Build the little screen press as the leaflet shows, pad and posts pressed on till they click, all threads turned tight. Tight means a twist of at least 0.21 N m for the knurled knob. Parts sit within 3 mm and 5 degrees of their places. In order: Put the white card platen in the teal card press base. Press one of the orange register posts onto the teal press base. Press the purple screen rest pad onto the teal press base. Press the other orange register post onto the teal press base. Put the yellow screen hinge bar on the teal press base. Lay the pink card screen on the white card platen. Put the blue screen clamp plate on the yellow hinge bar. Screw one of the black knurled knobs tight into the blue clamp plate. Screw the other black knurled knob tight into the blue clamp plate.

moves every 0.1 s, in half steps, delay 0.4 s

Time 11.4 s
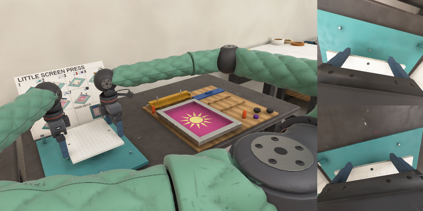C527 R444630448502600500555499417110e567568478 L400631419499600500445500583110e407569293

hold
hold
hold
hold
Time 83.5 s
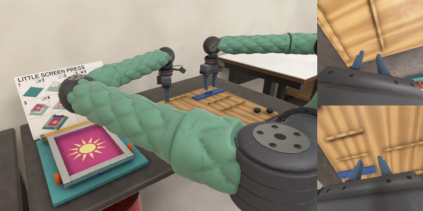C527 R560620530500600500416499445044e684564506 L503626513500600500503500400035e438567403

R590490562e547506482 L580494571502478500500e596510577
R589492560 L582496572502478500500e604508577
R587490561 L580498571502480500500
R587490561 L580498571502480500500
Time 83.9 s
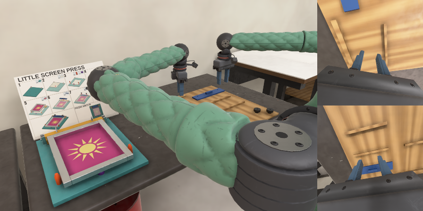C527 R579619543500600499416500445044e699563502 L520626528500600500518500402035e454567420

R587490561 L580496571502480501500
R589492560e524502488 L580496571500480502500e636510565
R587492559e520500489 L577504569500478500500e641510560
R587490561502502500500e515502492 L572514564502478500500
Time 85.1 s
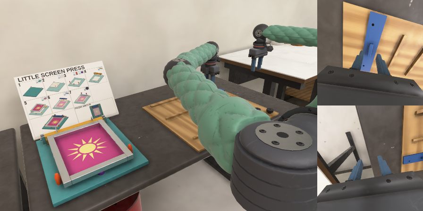C527 R636616582500600500416499446044e723564489 L564634566501600499554499416035e512572449

R510496506
hold
hold
hold
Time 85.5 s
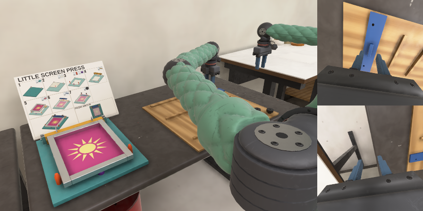C527 R643615586500600500416500446044e724564488 L564634566500600500554500416035e512572449

hold
hold
R499496496
hold
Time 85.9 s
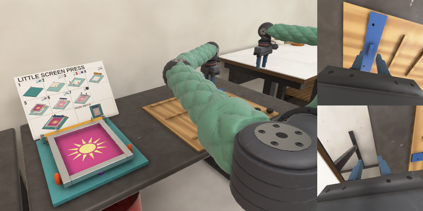C527 R644615587500600500416500446044e725565488 L564634566500600500554500416035e512572449

R499494496 L500496494
hold
L499494496
hold
L499504496
L499520496
L499532496
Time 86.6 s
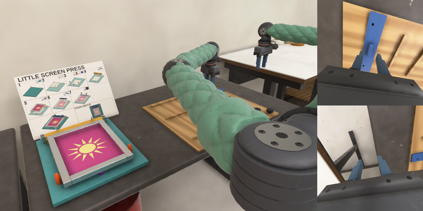C527 R644615587500600500416500446044e725564488 L564634566500600500554500416035e511572449

L499534496
L499532496
L501524496500500500500
L501512496
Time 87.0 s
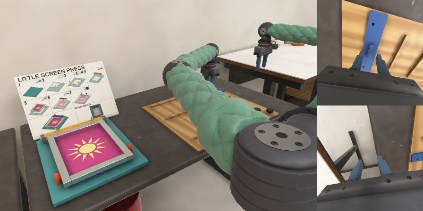C527 R644615587500600500416500446044e725564488 L564637566500600500554500416035e511573449

hold
L499498496
hold
hold
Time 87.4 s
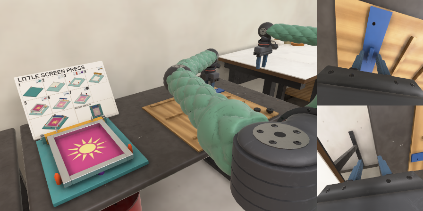C527 R644615587500600500416500446044e725565488 L564643566500600500554500416035e512577449

L499496496500500500464
hold
hold
hold
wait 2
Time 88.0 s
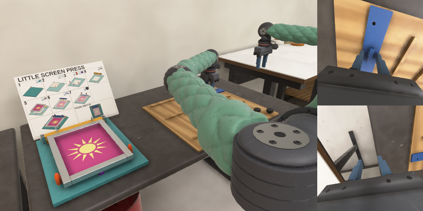C527 R644615587500600500416500446044e725564488 L564644566500600500554500416025e512578449

L499484496
L499460496e531488509
L494434493e520470505
L482412484e498462500
L458414473e471470493
L436440458e444484483
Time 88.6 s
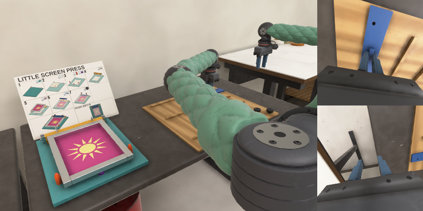C527 R644615587500600500416500446044e725565488 L564643566500600500554500416011e512577449

L415464447e420492470
L407482441e415504466
L407490441e421508464
L409492440e424504459
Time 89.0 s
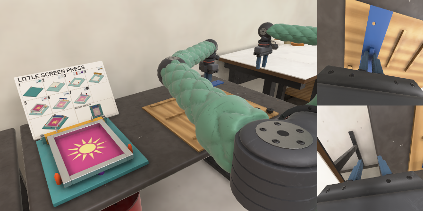C527 R644615587500600500416500446044e725564488 L559628563500600500554500416011e505568447

L406492439498498500500e425508455
L405490441e431506455
L407494441e435510454
L407496441e436514450
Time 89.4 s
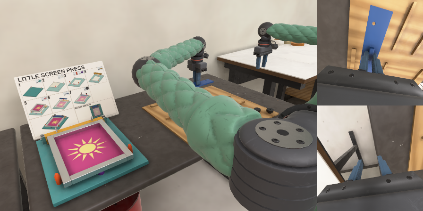C527 R644615587500600500416500446044e725563488 L541624553500600501554500416011e482566438

L407492443e440508449
L407494443e444506448
L409492442e448504449
L407492441e447508443
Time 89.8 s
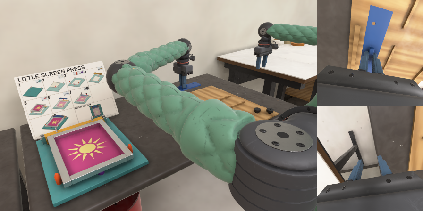C527 R644615587500600500416500446044e725564488 L520623540500600500555500416011e463566426

L407492441e451510446
L407492441e455504443
Re482514511 L409496440e458506447
L409492442e459508444
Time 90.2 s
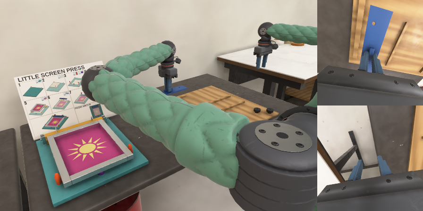C527 R644615587500600500416500446044e725564488 L500622529500600500555500416011e447565413

Re482496511 L412490444e464504445
L406498439500498500500e466508445
L407494441e469510444
R498492500500500500500e482502511 L405486443e469502444
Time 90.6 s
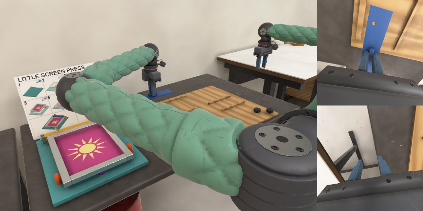C527 R644616587500600500416500446044e725565488 L479622517500600500555500416011e434565398

L409494440e474508447
R499492496e482494511 L407490441e474502447
L409498440e479508448
Re484496510 L410490444e482500451
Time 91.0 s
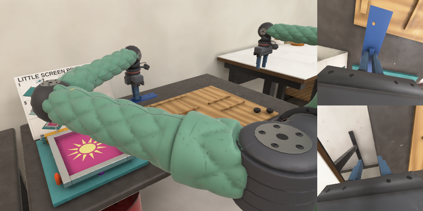C527 R644615587500600500416500446044e725565488 L460621505500600500555500417011e424565383

L409498440e482510453
Re482498511 L407492441e484506454
L407496441e487508458
L407496441e489508457
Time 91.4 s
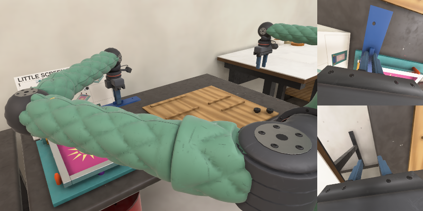C527 R644614587500600500416500446044e725564488 L439620494500600500555500417011e417564368

L410488444e491500465
L407494441e492506461
L421498450e495506472
L441514461
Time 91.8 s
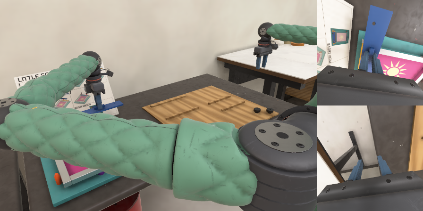C527 R644616587500600500416500446044e725564488 L419621481500600500555500417011e413566354

L466518478
L485508491
hold
hold
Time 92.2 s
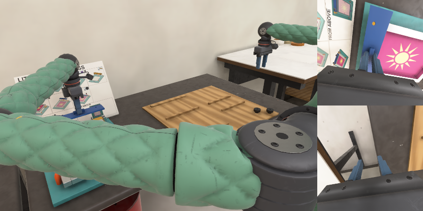C527 R644615587500600500416500446044e725564488 L400620470500600500555500417011e410565343

hold
hold
hold
hold
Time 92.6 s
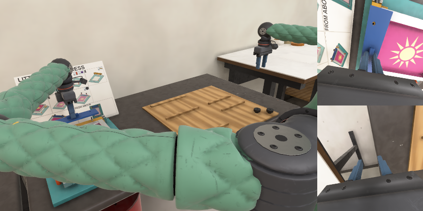C527 R644615587500600500416500446044e725565488 L395623468500600500555500417011e410567341

L502498500
hold
L500496498
hold
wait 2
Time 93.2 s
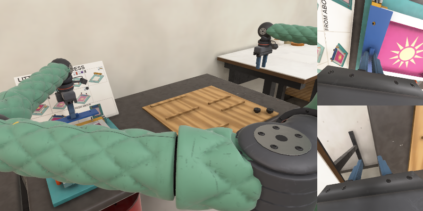C527 R644615587500600500416500446044e724565488 L395623468500600500555500417011e410567341

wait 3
L501506498
L501518498502498500500
L500524498
L499522496
L500520498
L501522498
